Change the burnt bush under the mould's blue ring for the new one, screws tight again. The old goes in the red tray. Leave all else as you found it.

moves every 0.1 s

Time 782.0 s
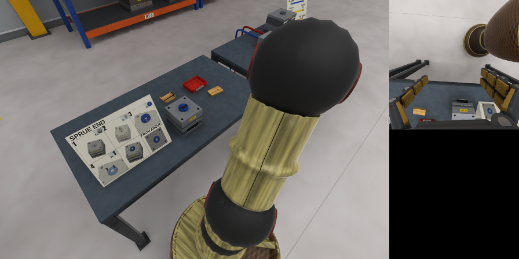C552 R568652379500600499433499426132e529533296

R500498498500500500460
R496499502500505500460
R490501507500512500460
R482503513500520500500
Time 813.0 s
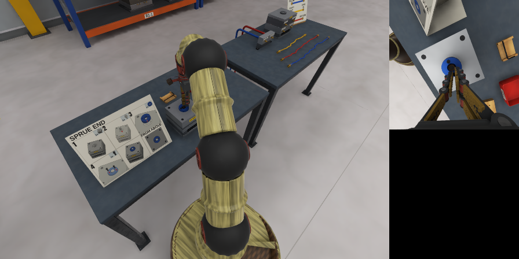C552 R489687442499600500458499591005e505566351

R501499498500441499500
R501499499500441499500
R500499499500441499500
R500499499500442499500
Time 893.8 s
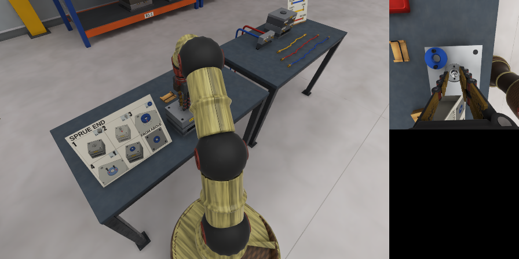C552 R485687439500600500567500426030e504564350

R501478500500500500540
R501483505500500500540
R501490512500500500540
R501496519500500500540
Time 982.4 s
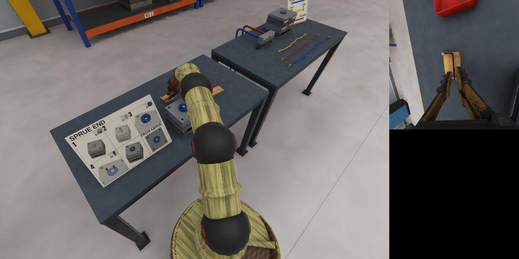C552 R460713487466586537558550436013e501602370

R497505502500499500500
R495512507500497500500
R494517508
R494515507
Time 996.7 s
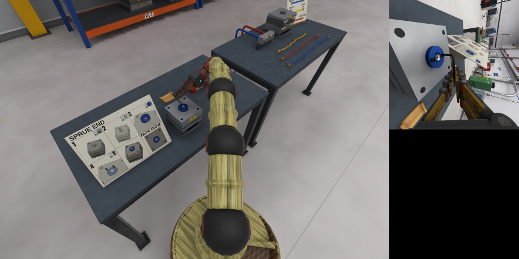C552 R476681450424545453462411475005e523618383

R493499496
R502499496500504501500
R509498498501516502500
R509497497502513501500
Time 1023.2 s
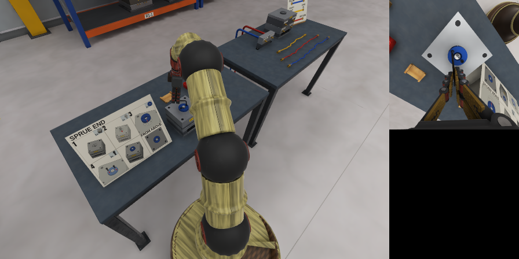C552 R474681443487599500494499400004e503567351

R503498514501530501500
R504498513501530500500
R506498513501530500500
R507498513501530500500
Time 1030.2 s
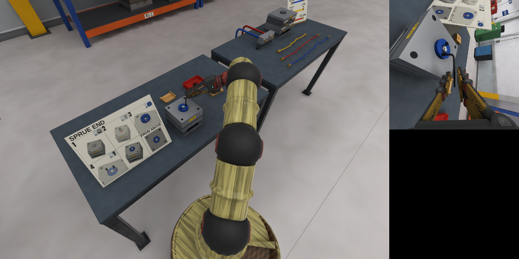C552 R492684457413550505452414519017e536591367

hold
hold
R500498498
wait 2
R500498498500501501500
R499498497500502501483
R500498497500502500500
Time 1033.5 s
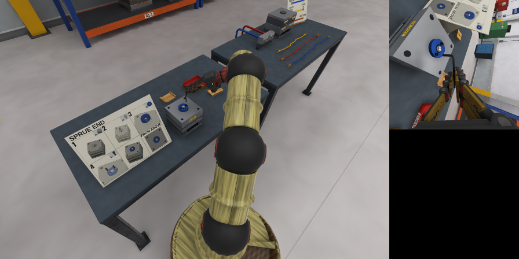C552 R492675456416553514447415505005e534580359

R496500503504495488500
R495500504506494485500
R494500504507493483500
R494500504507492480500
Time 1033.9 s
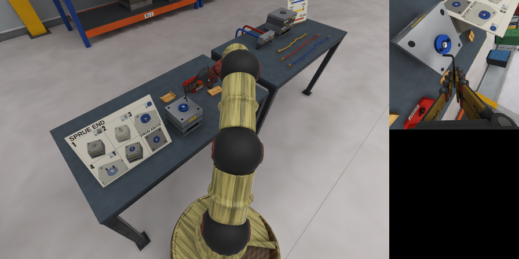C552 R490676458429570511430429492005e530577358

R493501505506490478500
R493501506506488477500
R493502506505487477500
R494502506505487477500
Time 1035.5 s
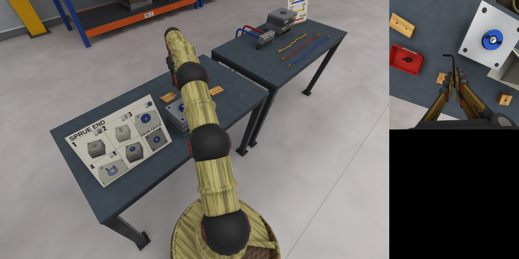C552 R475679475500600500463500407005e498595372

R480503516502462501500
R483510514506468504500
R485518512509472506500
R487525511513475508500
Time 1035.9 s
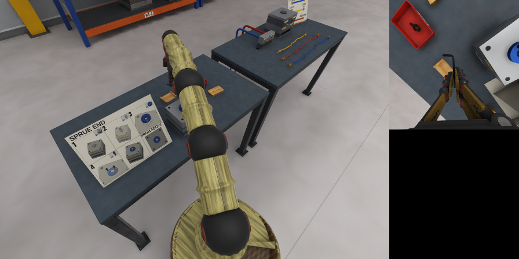C552 R467685482493600507515508401005e496603375

R486530511515476509500
R487532511517476509500
R487533511517477508500
R489530510517480506500
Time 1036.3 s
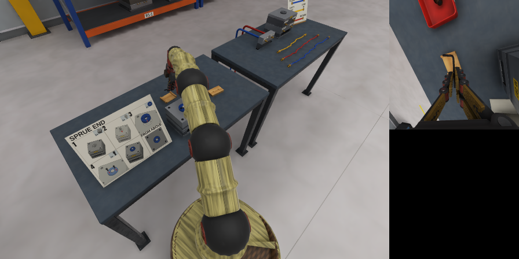C552 R461697487479595522541529414005e498601373

R490527509516482505500
R491522508515485504500
R493520506512488503500
R496519503509492502500
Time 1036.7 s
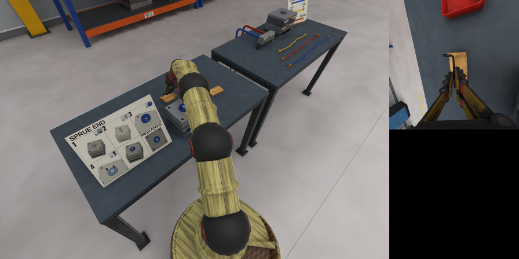C552 R457709492467588535558548434005e499605373

R498518501505495501500
R500515499503498501500
R500509499
R500503498
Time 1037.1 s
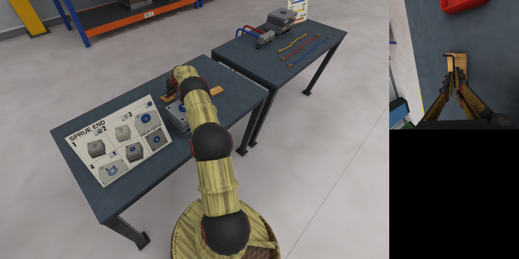C552 R457715492465586537559551437005e500609373

hold
R501498498
hold
hold
R500498498
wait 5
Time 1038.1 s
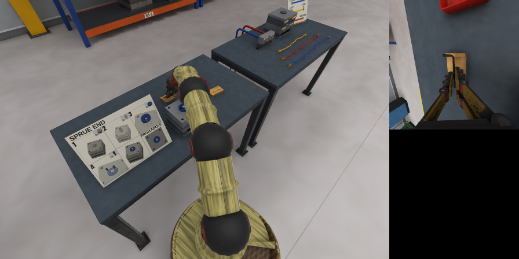C552 R457716492465586537559551437005e500609373

R500503498
R500509497499500500500
R500512497
R500509498
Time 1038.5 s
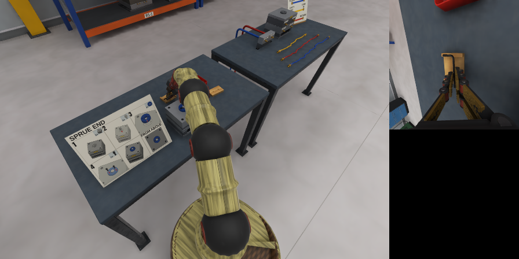C552 R457720492465587536559550437005e499612374

R500505498
R501502498500500500510
R501500498500500500506
hold
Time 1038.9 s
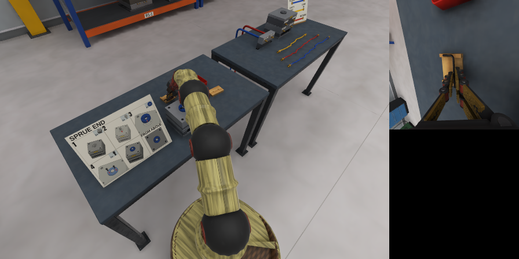C552 R457722492465587536559550437005e499613374

hold
R500498498
hold
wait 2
R503492495
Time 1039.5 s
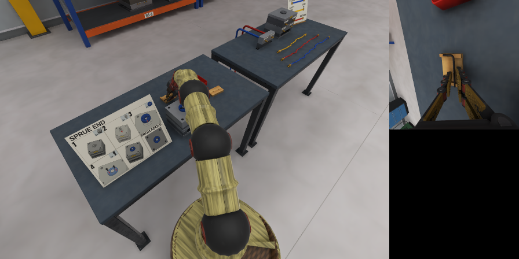C552 R457722492465587536559550437012e499613374

R505484492500500500540
R508472491501500500540
R508465490500500500540
R507460492500500500540
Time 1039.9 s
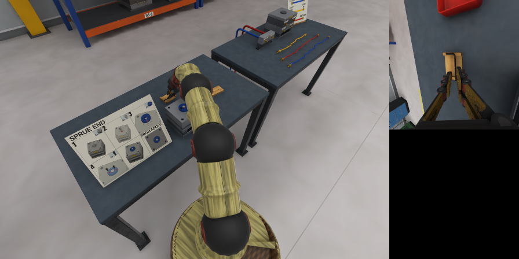C552 R460711488465587536559550437014e501604371

R504457495500500500540
R502459497500500500540
R501463497499500499536
R501469497
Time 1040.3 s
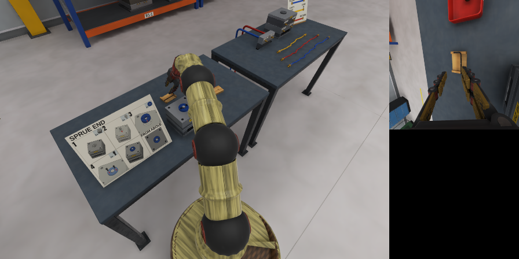C552 R460697488466587536559550437041e502594367

R501473498
R502480497
R501484498
R500489498
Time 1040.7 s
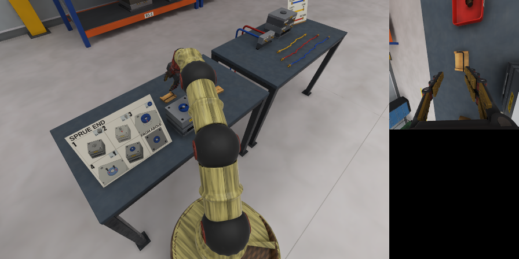C552 R461689487466587536559549437060e502590366

hold
R500498498
hold
hold
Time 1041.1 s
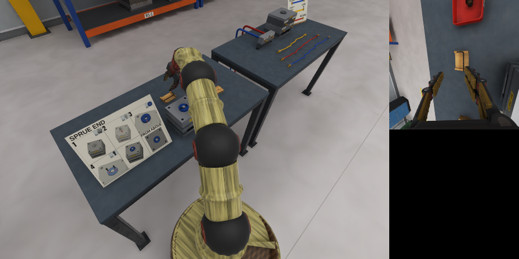C552 R461688487466587536559549436060e503589365

hold
hold
hold
hold
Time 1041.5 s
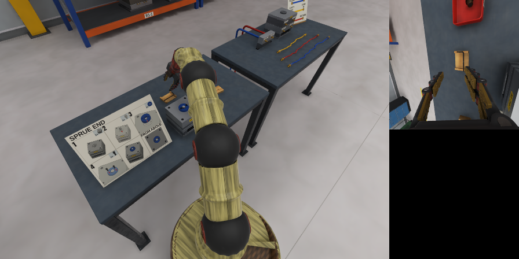C552 R461688487466587536559549437060e503589365

hold
hold
hold
hold
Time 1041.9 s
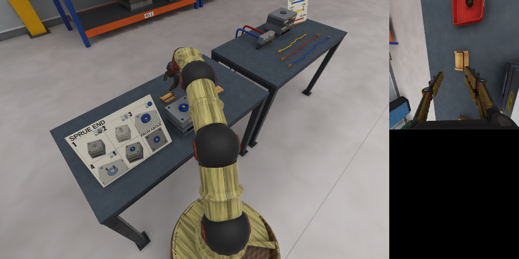C552 R461688487466587536559549437060e503589365

done
